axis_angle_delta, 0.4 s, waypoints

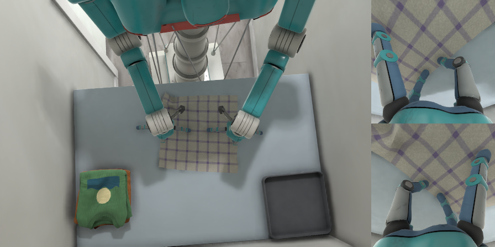R 346 -157 819, -1 0 -100, 98 -21 -1, 27, tips 0 -21 123, 91 0 113, 0 20 123, -96 0 109. L 396 97 820, 0 1 -100, -98 22 0, 27, tips 0 20 123, 95 0 110, 0 -21 123, -96 0 109. Base. Camera 482 -100 1932, -13 2 -99, 16 99 0

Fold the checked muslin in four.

right position: 0.0 0.0 -0.4; thumb: 0.0 0.0 0.1; index: 0.3 0.0 -0.3; middle: 0.0 0.0 0.0; ring: 0.0 0.0 0.0
left position: -0.1 0.0 -0.4; gripper: 2.7; thumb: 0.0 0.0 0.0; index: 0.2 0.0 -0.1; middle: 0.0 0.0 0.1; ring: 0.0 0.0 0.0
